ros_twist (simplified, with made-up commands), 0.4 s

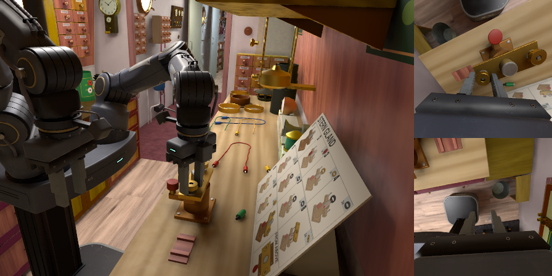R 372 -315 155, -1 0 -100, 6 -100 0, 33. L 533 -131 111, 0 0 -100, 34 94 0, 36. Base. Camera 750 -629 453, -32 87 -38, 93 36 4

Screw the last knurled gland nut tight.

right_twist: {linear: {x: 0.000, y: 0.000, z: 0.000}, angular: {x: 0.00, y: 0.00, z: 0.00}}
right_gripper: {position: 0.033}
left_twist: {linear: {x: 0.000, y: 0.000, z: 0.000}, angular: {x: 0.01, y: -0.01, z: 1.82}}
left_gripper: {position: 0.036}
cmd_vel: {linear: {x: 0.000, y: 0.000}, angular: {z: 0.000}}
